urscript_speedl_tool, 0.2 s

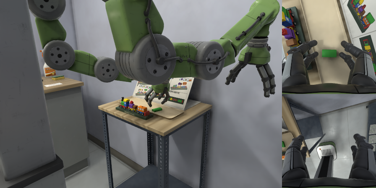R 399 184 690, 3 99 16, 56 12 -82, 126, tips 18 -74 147, 18 74 147, -18 74 147, -18 -74 147. L 68 333 990, -24 86 44, 88 0 48, 62, tips 18 39 147, 18 -39 147, -18 -39 147, -18 39 147. Base. Camera 389, -1 28 96, 100 4 0

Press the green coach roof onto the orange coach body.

speedl(in_tool([0.000, 0.000, 0.000, 0.00, 0.00, 0.00]), a=5) # right
rq_move(0) # right
set_thumb([0.000, 0.000, 0.000]) # right
set_index([0.000, 0.000, 0.000]) # right
set_middle([0.000, 0.000, 0.000]) # right
set_ring([0.000, 0.000, 0.000]) # right
speedl(in_tool([-0.007, 0.003, 0.010, 0.00, 0.00, 0.00]), a=5) # left
rq_move(130) # left
set_thumb([0.000, 0.000, 0.000]) # left
set_index([0.000, 0.000, 0.000]) # left
set_middle([0.000, 0.000, 0.000]) # left
set_ring([0.000, 0.000, 0.000]) # left
set_base([0.000, 0.000, 0.00])
